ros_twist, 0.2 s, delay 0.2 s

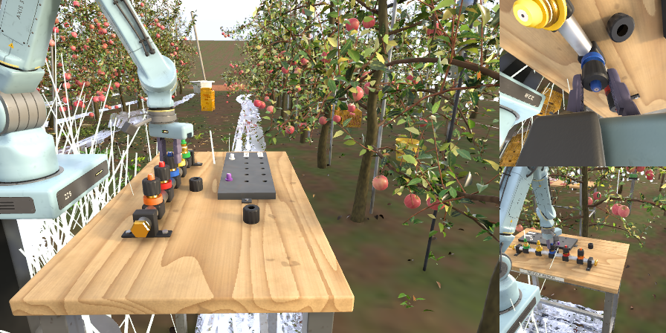R 435 -31 940, 0 0 -100, 91 -42 0, 33. Camera 638 -800 1155, 1 95 -30, 100 -1 0

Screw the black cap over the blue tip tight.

twist: {linear: {x: 0.032, y: 0.015, z: -0.001}, angular: {x: 0.00, y: 0.00, z: -2.16}}
gripper: {position: 0.023}
